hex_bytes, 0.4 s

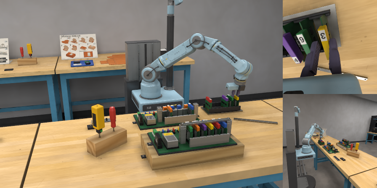R 585 597 1635, -5 98 21, 98 1 20, 20. Base. Camera 686, -1 33 94, 100 2 0

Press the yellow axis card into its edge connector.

8008008007FA802812FFF800800800
